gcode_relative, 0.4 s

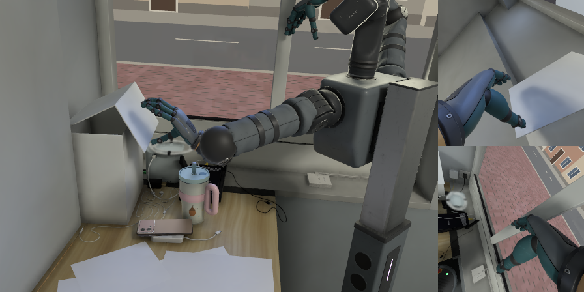R 360 -107 556, 0 0 -100, 100 0 0, 96, tips 15 -12 123, 21 106 124, 4 106 125, -13 107 122, -28 104 102. L 420 432 329, 72 68 -16, -11 -11 -99, 96, tips 15 13 122, 21 -106 124, 4 -106 125, -12 -106 122, -28 -103 103. Camera -508 961 712, 70 -59 -39, -63 -77 4

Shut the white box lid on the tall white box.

T1 G91 G1 X-0.4 Y-0.2 Z0.1
T2 G91 G1 X-27.3 Y-26.4 Z36.1
